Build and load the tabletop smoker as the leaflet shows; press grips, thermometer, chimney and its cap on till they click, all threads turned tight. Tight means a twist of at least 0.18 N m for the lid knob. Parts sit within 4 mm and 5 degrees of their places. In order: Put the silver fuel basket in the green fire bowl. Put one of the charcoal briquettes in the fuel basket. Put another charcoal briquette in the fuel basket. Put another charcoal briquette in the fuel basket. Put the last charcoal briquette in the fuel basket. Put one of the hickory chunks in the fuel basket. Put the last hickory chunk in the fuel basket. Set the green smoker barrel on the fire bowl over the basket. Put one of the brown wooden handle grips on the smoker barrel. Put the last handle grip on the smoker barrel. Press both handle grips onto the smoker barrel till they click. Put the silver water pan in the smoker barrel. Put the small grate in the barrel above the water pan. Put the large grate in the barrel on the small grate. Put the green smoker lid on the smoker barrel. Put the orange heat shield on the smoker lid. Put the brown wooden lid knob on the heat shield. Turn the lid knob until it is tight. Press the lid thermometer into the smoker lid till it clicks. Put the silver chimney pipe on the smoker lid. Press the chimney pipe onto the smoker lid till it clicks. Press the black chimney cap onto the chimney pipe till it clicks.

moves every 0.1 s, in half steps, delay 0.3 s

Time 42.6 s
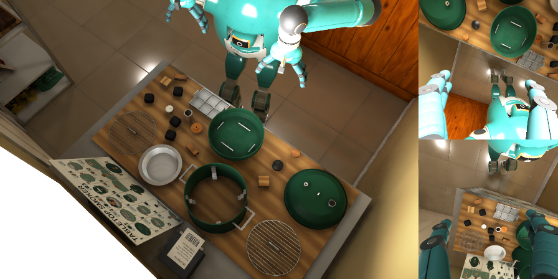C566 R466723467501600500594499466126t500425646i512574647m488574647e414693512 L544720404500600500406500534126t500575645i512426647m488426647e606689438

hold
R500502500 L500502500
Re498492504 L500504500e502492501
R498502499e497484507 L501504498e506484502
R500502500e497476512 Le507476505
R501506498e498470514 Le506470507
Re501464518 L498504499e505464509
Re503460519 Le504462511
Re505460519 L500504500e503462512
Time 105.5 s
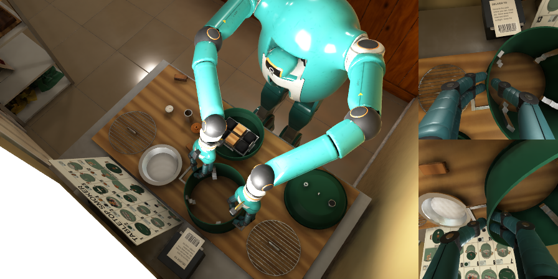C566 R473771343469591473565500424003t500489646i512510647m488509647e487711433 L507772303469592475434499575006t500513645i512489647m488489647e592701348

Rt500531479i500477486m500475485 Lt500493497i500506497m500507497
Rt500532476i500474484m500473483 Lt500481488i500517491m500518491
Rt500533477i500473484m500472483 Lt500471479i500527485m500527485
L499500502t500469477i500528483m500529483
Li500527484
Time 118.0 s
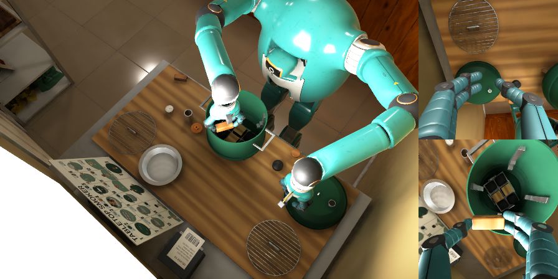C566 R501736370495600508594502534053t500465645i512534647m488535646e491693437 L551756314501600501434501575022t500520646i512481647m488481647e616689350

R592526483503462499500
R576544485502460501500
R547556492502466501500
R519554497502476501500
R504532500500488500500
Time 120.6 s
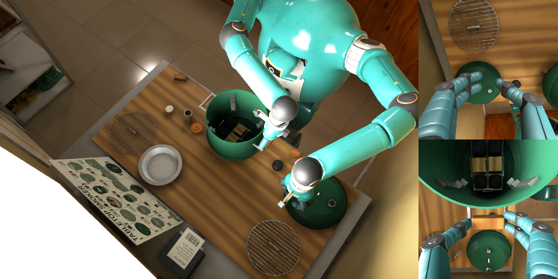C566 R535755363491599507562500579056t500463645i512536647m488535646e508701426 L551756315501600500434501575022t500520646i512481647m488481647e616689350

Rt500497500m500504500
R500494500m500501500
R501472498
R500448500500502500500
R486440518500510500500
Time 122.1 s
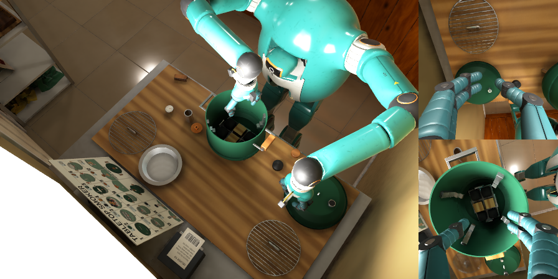C566 R511742392493600504582503558068t500457645i512542647m488542646e478688450 L551756315501600501434500575022t500520646i512481647m488481647e616689350

R429500585498520499500e454500602
R429504583498522499500
R428516582500522500500
R428522580500522500500
R431534579498522499500e480522602
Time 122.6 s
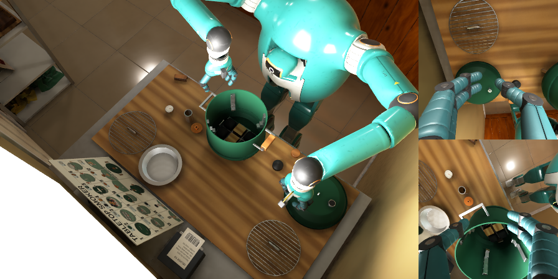C566 R491742415495600503592503540068t500457645i512542647m488542646e462688476 L551755314501600500434500575022t500520646i512481647m488481647e616689350

R436546577498524499500e489522597
R438554573498524499500
R440564568498522499500
R447572562499522497500
R451578557498522499500
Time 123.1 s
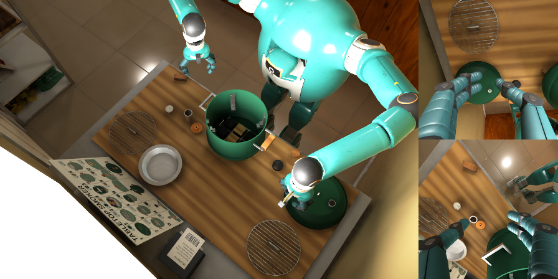C566 R473751436497600502598503519068t500457645i512542647m488542646e455694503 L551755315501600500434501575022t500520646i512481647m488481647e616689350

R453584554500522500500
R456586553500522500500
R456584551498520499500
R459580550498518499500
R463572545498518499500
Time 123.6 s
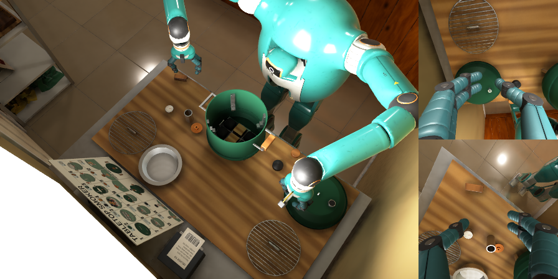C566 R459772452499600502600501498068t500457645i512542647m488542646e455703523 L551756315501600500434501575022t500520646i512481647m488481647e616689350

R472556536498514499500
R479540524500510500500
R488522512500506500500
hold
hold
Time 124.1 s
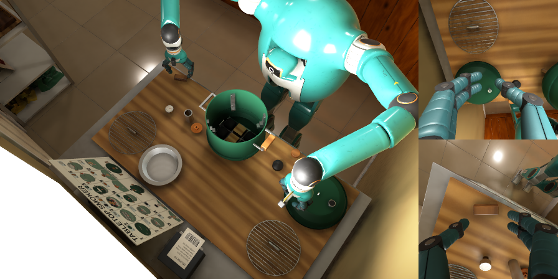C566 R449791464500600501599500483068t500457645i512542647m488542646e457708533 L551756315501600500434501575022t500520646i512481647m488481647e616689350

hold
hold
R504514502500498500500
R507528505497496501500e497500497
R505534504
R502530501t500504500i500496500m500496500
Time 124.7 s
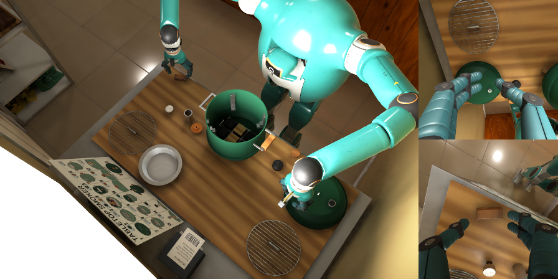C566 R448793465500600501598500481068t500457645i512542647m488542646e457709534 L551756314501600500434501575022t500520646i512481647m488481647e616689350

R500520500t500512500i500488500m500488500
R500508500t500512500i500488500m500488500
Rt500501500i500499500m500499500
Rt500503499i500498499m500499499
Rt500508498i500495499m500496499
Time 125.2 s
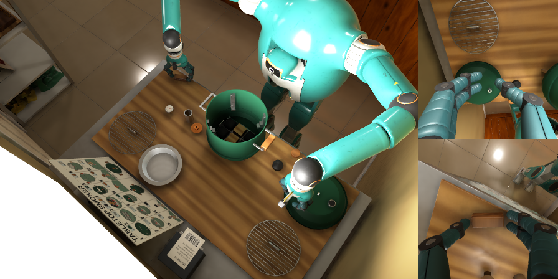C566 R449800466499600499598501483060t500461645i512538647m488539646e456710533 L551756314501600500434501575022t500520646i512481647m488481647e616689350

Rt500511498i500492499m500492499
hold
Rt500511498i500490499m500491499
R500496500
R501476498
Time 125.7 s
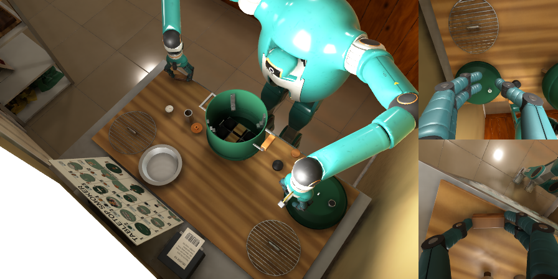C566 R449800466499600499598501483054t500465645i512535646m488535646e456710533 L551756314501600500434501575022t500520646i512481647m488481647e616689350

R503450493500496500500
R510430482500484500500
R514418473500474500500
R517410466501470498500
R519408465503468499500
R519408465502468501500
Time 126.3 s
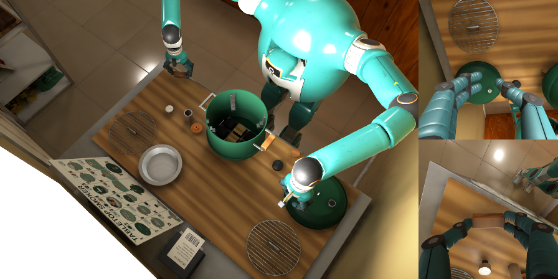C566 R450791464499600499599501488053t500464645i512535647m488535646e457708534 L551756315501600500434501575022t500520646i512481647m488481647e616689350

R518408462500468500500
R522410459500468500500e493472465
R524416454500466500500e494470454
R532432440500464500500e491472440
R541454426501464498500
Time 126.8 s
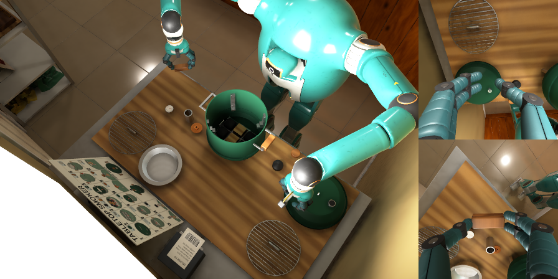C566 R455766454500600500598500517053t500464645i512535647m488535646e456703529 L551756314501600500434501575022t500520646i512481647m488481647e616689350

R546474418501464498500
R549490412498466499500
R551498413498468499500
R551500413500468500500
R547502416500470500500e510494406
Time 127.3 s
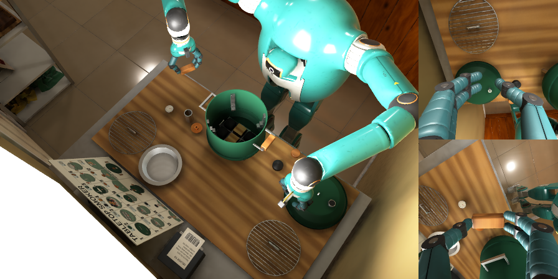C566 R465750437500600500587500549053t500464645i512535647m488535646e454696510 L551756314501600500434501575022t500520646i512481647m488481647e616689350

R545502421498472499500e514496417
R536500437498476499500e515498435
R526502455498484499500
R512500477497492501500
R503502493
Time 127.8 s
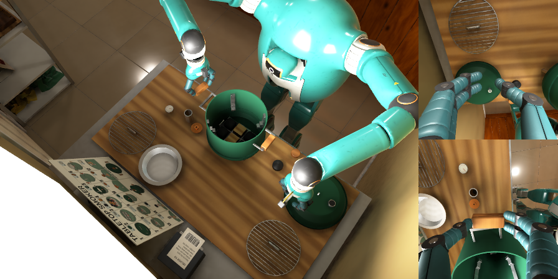C566 R478749414501600500570500572053t500464645i512535647m488535646e456695485 L551756314501600500434501575022t500520646i512481647m488481647e616689350

hold
hold
R498512504499498497500
R498524506496494494500
R498526504498496495500
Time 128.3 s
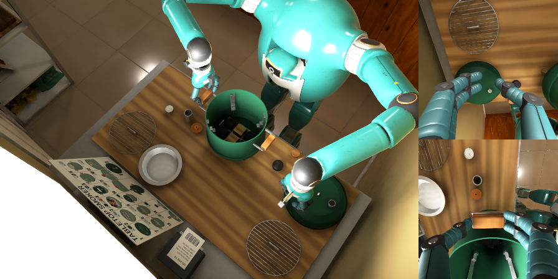C566 R481750408500600499564501577053t500464645i512535647m488535646e457695478 L551756315501600500434501575022t500520646i512481647m488481647e616689350

R501520503
R502512501
hold
hold
hold
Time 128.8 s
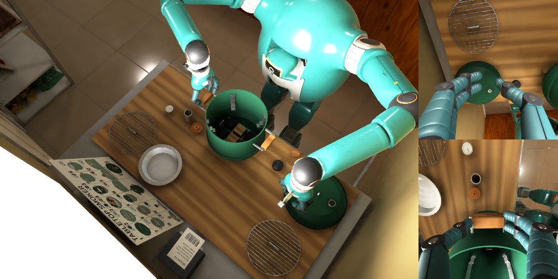C566 R481754408503600498562500579053t500464645i512535647m488535646e456698480 L551756315501600500434501575022t500520646i512481647m488481647e616689350

R500502500t500506499i500495499m500496499
Rt500499500i500499500m500499500
Rt500498500i500502500m500502500
Rt500497500i500503500m500503500
Rt500497500i500504500m500504500
Rt500495500i500506500m500506500
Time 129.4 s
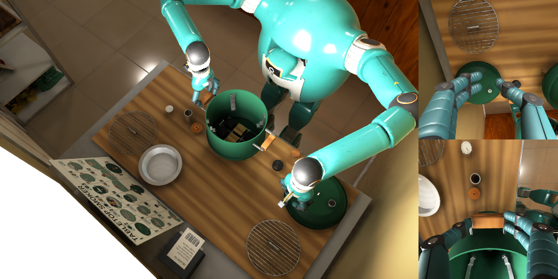C566 R481755408503600498562500579055t500463645i512535647m488535646e455699480 L551756314501600500434501575022t500520646i512481647m488481647e616689350

hold
Ri500503500
R500498500 L498498504500504500500t500497500i500503500m500503500
R498484499 L492486525500522500500t500492497i500505498m500506498
R498470499t500504500i500496500m500496500 L484474548500542500500t500497500i500503500m500503500
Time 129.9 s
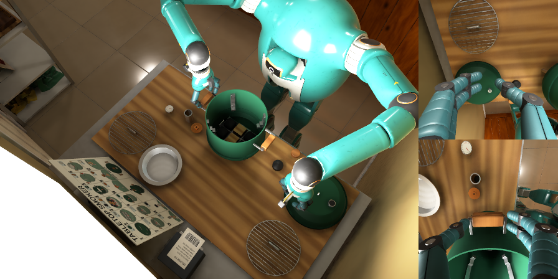C566 R481755408503600498562500579066t500458645i512541647m488541646e455699480 L551756314501600500434501575022t500520646i512481647m488481647e616689350

R500464500503502503500t500512500i500488500m500488500 L478470567500556500500t500492497i500506498m500506498
R503468499504504506500t500512500i500488500 L475472578500566500500t500502501i500499501m500499501
R501482498502504505500t500512500i500488500m500488500 L473478582502570501500i500499501e500480511
R501494498501502503500t500512500i500488500m500488500e504492495 L474486585502570501500
Rt500512500i500488500m500489500e503494499 L473494588500570500500
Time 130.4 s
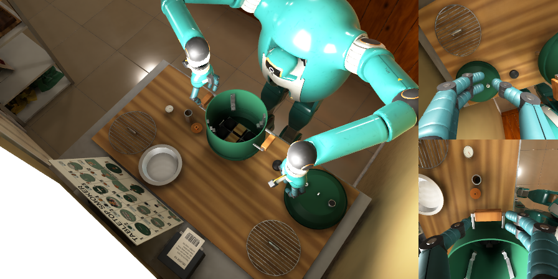C566 R481749408502600499563500578055t500464645i512536647m488536646e456697479 L547750326501600500462501593010t500513644i512486645m488486646e617686351

Rt500511500i500489500m500489500 L470494589500572500500
Rt500503499i500497499m500498499 L471502588503570499500
Rt500502500i500497500m500498500 L473500584502566501500
R500500500t500501500i500498500m500499500 L478500571502556501500
Rt500506499i500495499m500495500 L483500554500542500500
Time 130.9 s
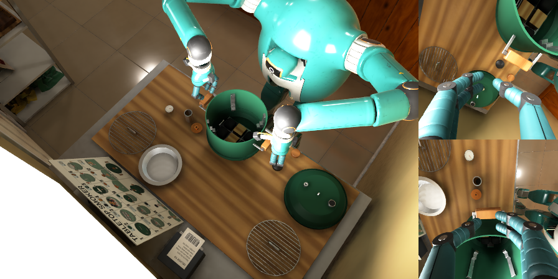C566 R481748408500600500564500577022t500481645i512519647m488520646e458695478 L540748349501600499528501596015t500517645i512484647m488484647e615682354

Rt500499500i500499500m500499500 L490500528500524500500
Rt500503499i500497499m500498499 L497500507
Rt500499501i500500501m500499501
Rt500503500i500498500m500498500
R500502500t500506498i500496499m500495499 L500500500
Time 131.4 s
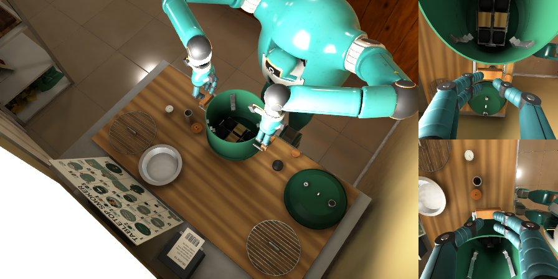C566 R481748408500600500564500577017t500483645i512516646m488517646e457695478 L535748364501600499563501578015t500517645i512484647m488484647e609682354

R500508500t500499500i500501500m500499500 L501508503
R500516500 L501518503502500501500
R500520500m500502501 L501522503503500499500
R500518500 L501520503e501502498
R499512502 L501512503e502498501
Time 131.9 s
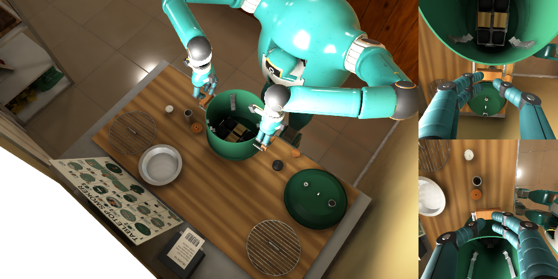C566 R481749408500600500564500577011t500486644i512514646m488514646e457695478 L535749364500600499563500578015t500517645i512484647m488484647e609682354

Le502498501
hold
hold
hold
hold
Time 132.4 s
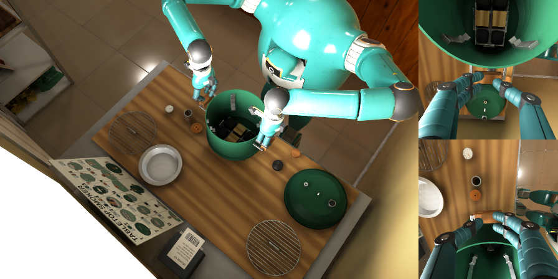C566 R481752408500600500564500577016t500483645i512516646m488516647e457697478 L536752364501600500563499578015t500517645i512484647m488484647e609683354

R502502501 L500504500
R500508500 L500510500
R500514500 L500514500
R500514500 L500514500
R500518500 L500520500
R501524498 L500524500i500499500
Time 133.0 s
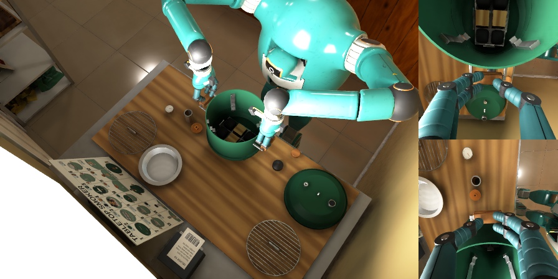C566 R481753408500600500564500577016t500483645i512516646m488516647e457697478 L536753364501600500563499578015t500517645i512484647m488484647e609683353

R499526497503500499500t500504499i500497500m500497500 L501528498
Rt500509498i500494499m500494499
Rt500511497i500493498m500493498
Lt500495499i500504499m500505499
Lt500489496i500509497m500509497
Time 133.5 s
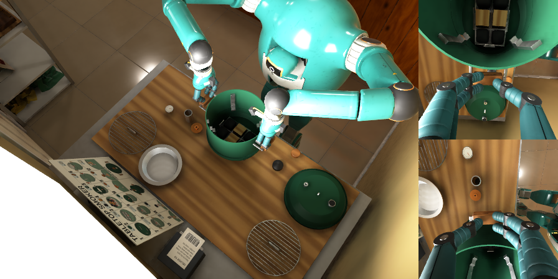C566 R482753408499600499564501577016t500482645i512515646m488515646e456697478 L536754364500600499563500578015t500517645i512484646m488484646e609683353

R505508504t500505499i500499500m500499500 L500512500t500490497i500507498m500508498
R505486504t500500501i500504501m500504501 L499488497t500496499i500501500m500502500
R493466506t500493503i500509503m500509503 L501470492500492500500t500506502i500494502m500494502
R475452509t500490503i500510503m500510503 L507464483499478502500t500510504i500492503m500492503
R463466515i500507502 L514486471499460502500t500508503
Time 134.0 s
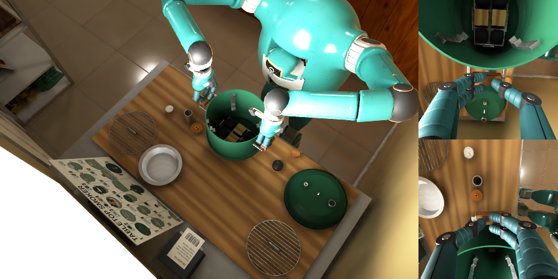C566 R481754408499600499564501577003t500489642i512509644m488508644e456698478 L536754364501600500563499578005t500511642i512490644m488489644e608684353

R454488515503500499500 L519514456500442500500e518500499
R462500512m500502500 L519532445501432498500e519506495
R481504505 L520534443501430498500i500499500m500499500e518508495
L524534445500430500500e517506496
L523534447500428500500
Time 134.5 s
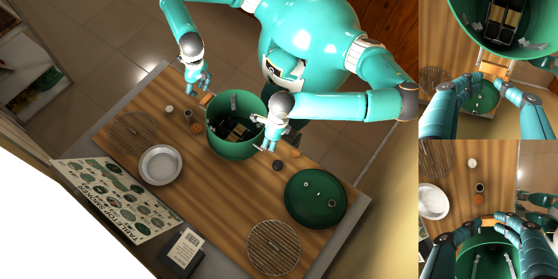C566 R474746411500600500564500577021t500480645i512518647m488518647e456696482 L538751358501600500538499592019t500519646i512483647m488483647e613683353

L523536447500428500500
L522538444500430500500
L521534446501430498500
L521534446501430498500
L523534447498430499500e502510494
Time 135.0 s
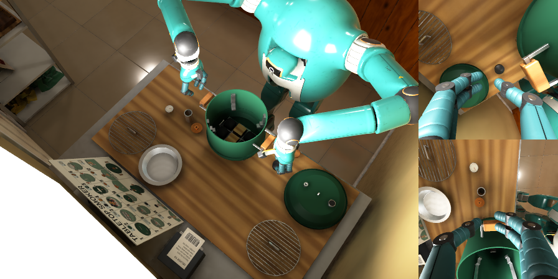C566 R472746412500600501564499577022t500480646i512519647m488519647e456696483 L544759343500600501473499596020t500519646i512482647m488482647e617685352

L523534447498430499500e503506497
L521534446500428500500e498510495
L521534446500428500500
L523536447498430499500
L521534446498430499500e501528487
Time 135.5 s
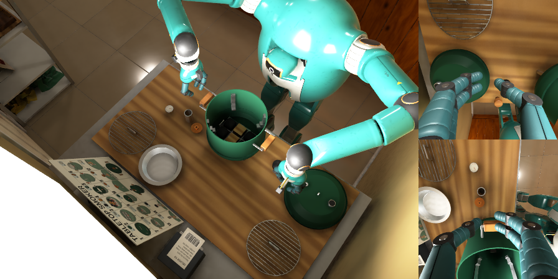C566 R472747411500600501564499577022t500480646i512519647m488519647e455697483 L550768328501600502419499559020t500519646i512482647m488482647e619689350

L521532446500430500500
L524534445501430498500
L523534447499430497500
L521534446498430499500
L521532446498430499500e493530491
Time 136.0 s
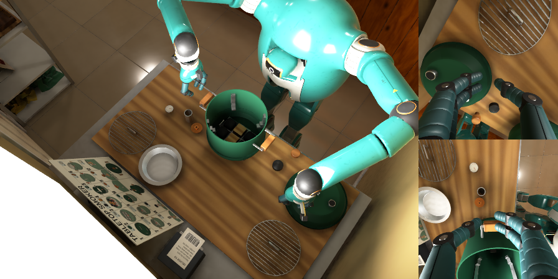C566 R472747411500600501564499577022t500480646i512519647m488519647e455697483 L556777313500600502400500496020t500519646i512482647m488482647e619695347

L522532449498432499500e491532490
L519528456498442499500
L514522467500456500500
L509514480500472500500
hold
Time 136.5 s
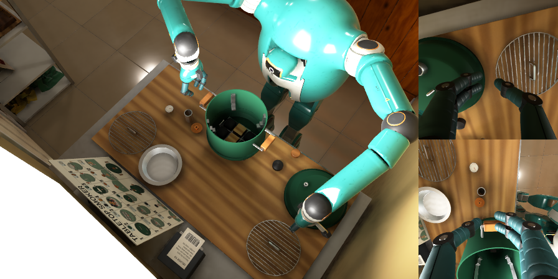C566 R472746411500600501564499577022t500480646i512519647m488519647e456696483 L562786299500600501423501436020t500519646i512482647m488482647e616702344

L501502498498498499500
hold
R500500500 L500500500500500500500
B504498500
B516494498
